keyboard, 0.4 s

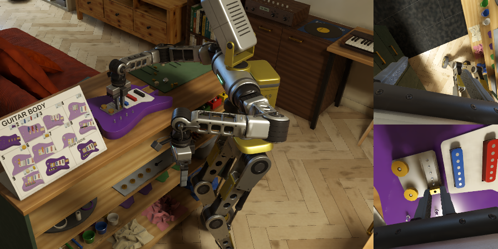R -271 1122 1672, 0 100 0, 65 0 76, 19. L 16 953 1046, 0 100 0, -23 0 97, 110. Base. Camera 1189, 3 59 81, 100 -4 0

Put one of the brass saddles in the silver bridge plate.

R> f2 z10
